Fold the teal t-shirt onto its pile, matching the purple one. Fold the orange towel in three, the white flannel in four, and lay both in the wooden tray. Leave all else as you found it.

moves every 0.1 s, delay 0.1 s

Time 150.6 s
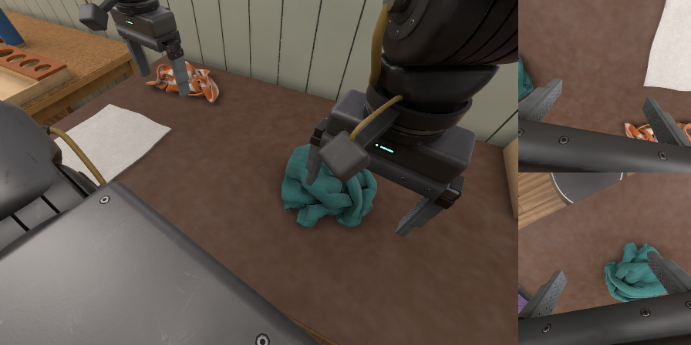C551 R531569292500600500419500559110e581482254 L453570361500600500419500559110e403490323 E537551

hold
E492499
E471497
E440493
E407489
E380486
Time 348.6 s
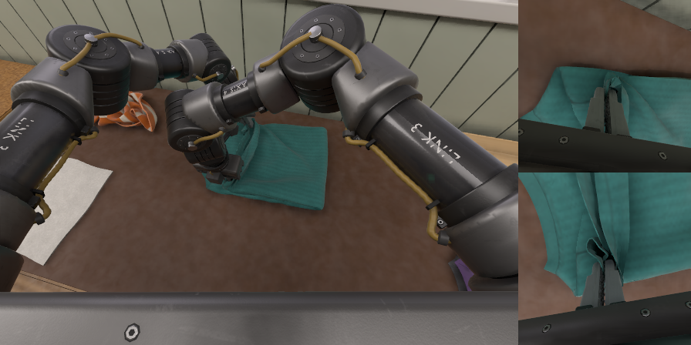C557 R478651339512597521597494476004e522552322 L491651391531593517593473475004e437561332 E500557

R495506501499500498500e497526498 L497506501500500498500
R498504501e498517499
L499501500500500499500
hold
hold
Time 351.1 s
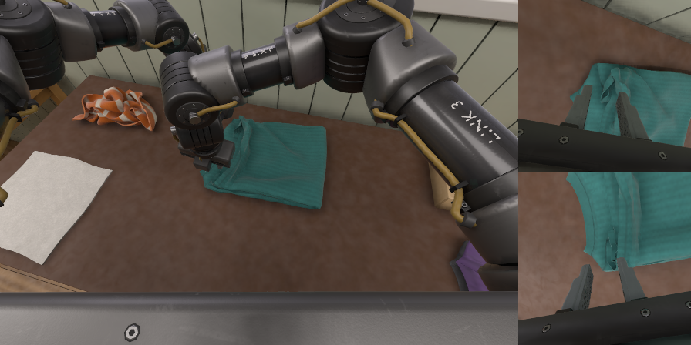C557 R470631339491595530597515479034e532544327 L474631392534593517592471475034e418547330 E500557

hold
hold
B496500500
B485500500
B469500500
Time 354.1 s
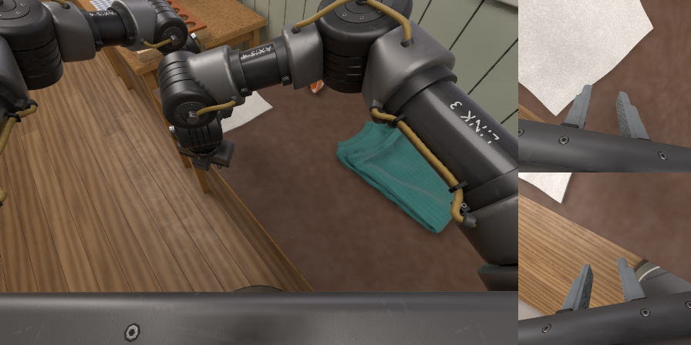C557 R470631339492595530597515479034e532544326 L473631392534593517592471475034e418547330 E500557

B513500491
L502500501 B527499480
B540499471
R501503506 L502504505 B549498465
B554498461
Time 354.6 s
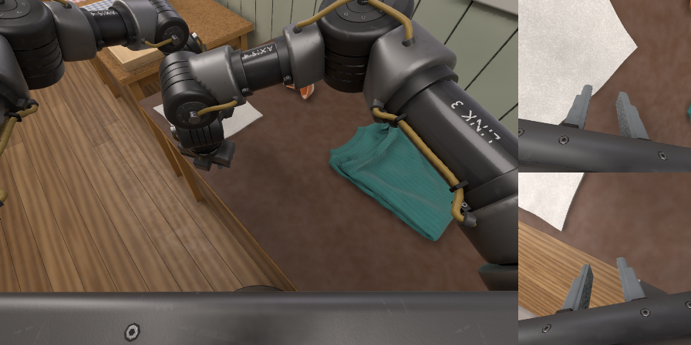C557 R470631339492595530597515479034e532544327 L474631392534593517592471475034e418547330 E500557

B555498461
B552498464
B545499468
B533499477
B519500486
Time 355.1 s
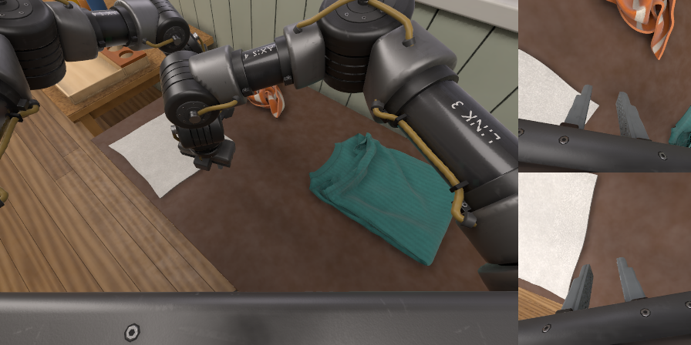C558 R470632339491595529597515479034e532544325 L474632392533593516592471475034e418547329 E500557

R499497496 L499497496
hold
R499497495
hold
hold
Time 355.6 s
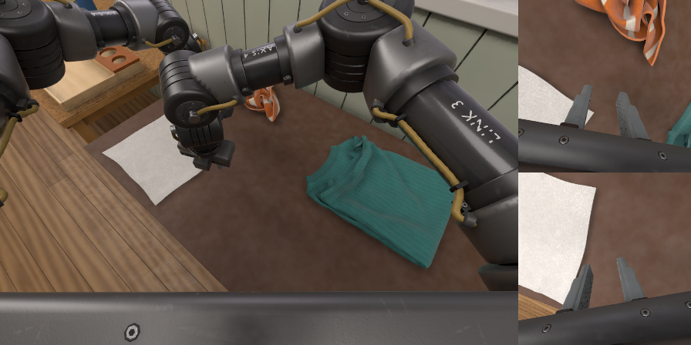C557 R470631340491595530597515479034e532544328 L474631393534593517592471474034e418547331 E500557

hold
hold
hold
hold
hold
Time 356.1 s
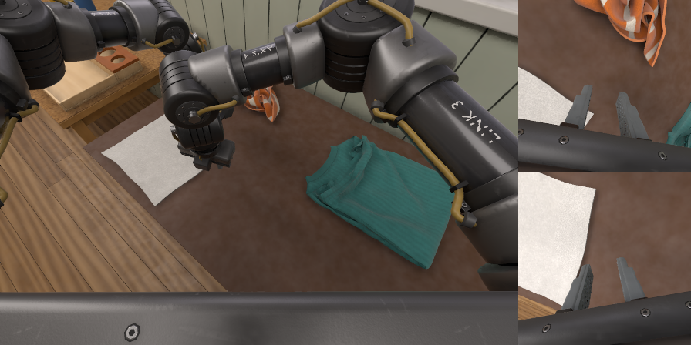C557 R470631339491595530597515479034e532544327 L474631392534593517592471474034e418547330 E500557

hold
R512499499500501500500e509489502 L501500499500501501500
R527498498500502500503e519485505 L502499496499502502503
R543497497500503499500e533488509 L504499494499503502500
R552497497499504499504e539486509 L506500493498503503504
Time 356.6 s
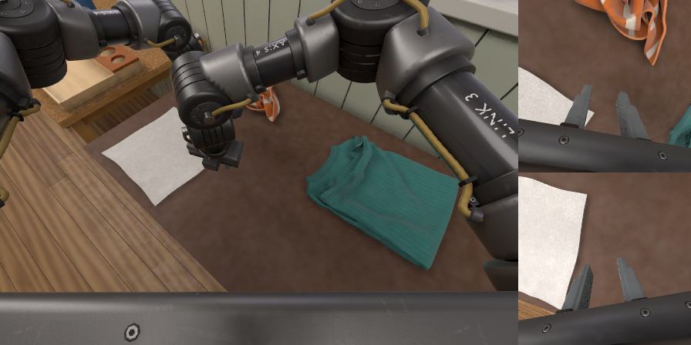C557 R480631339493595530596515477037e539540329 L475631391532593515592473472037e420546330 E500557

R556497498499505499500e542482507 L507501491498504504500
R555497498499505499500e539476503 L509500489498504504500
R553498498499505499500e540482502 L510499487498504503500
R552497499499505499505e543489502 L511499486498504503504
R550498501499505499500e543494501 L512500485498504503500
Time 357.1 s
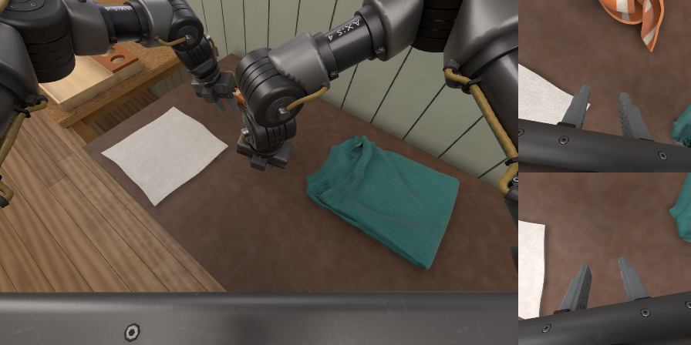C557 R507629338496595530594514469043e560532331 L479631385528596510592477467042e425544331 E500557

R549499503499505498500 L514500485498504503500
R547500505499504498500 L514500484498504504500
R543499506499504499504 L515500483498504504504
R541499508499505499500 L515500482498504503500
R539500510499505499500 L516500481498504503500
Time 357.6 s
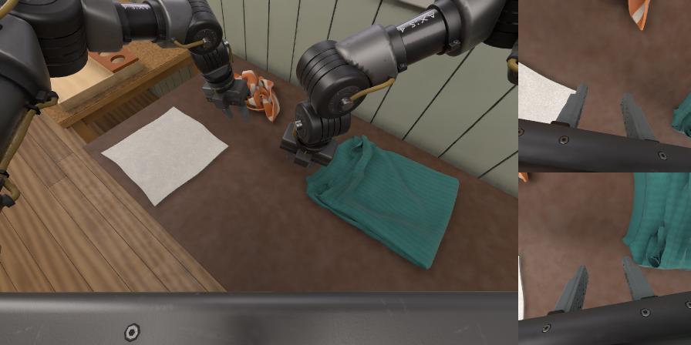C557 R530629341500596528591511461047e581531330 L486631377522597505590481461046e430542331 E500557

R536500513499505499500 L517500480498504503500
R533500516499505499504e528498492 L517500480498504503504
R530500518499504498500 L518500480498504503500
R528500520499504497500 L519500480498505502500
R527501520498504496500 L521501479498505502500
